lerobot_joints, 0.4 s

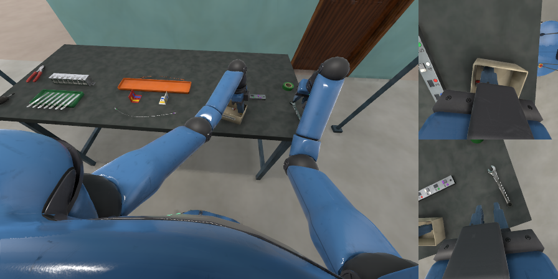R joints 3 45 91 0 -110 0, 706 -254 140, 44 -3 -90, -6 -100 0, 26. L joints -15 55 51 15 -105 -81, 682 -8 31, -5 -25 -97, -98 18 0, 0. Torso joints 523. Camera 98 17 616, 53 13 -84, 24 -97 0
{"right_j1.pos": 3.4, "right_j2.pos": 45.0, "right_j3.pos": 91.3, "right_j4.pos": -0.1, "right_j5.pos": -110.2, "right_j6.pos": 0.1, "right_grip.pos": 27, "left_j1.pos": -15.3, "left_j2.pos": 55.5, "left_j3.pos": 51.2, "left_j4.pos": 15.3, "left_j5.pos": -104.9, "left_j6.pos": -81.1, "left_grip.pos": 0, "t1.pos": 523.1}

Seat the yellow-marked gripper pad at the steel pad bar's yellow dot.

{"right_j1.pos": 3.4, "right_j2.pos": 45.1, "right_j3.pos": 91.3, "right_j4.pos": -0.1, "right_j5.pos": -110.2, "right_j6.pos": 0.1, "right_grip.pos": 27, "left_j1.pos": -20.4, "left_j2.pos": 59.4, "left_j3.pos": 43.1, "left_j4.pos": 0.6, "left_j5.pos": -102.6, "left_j6.pos": -80.6, "left_grip.pos": 0, "t1.pos": 523.1}
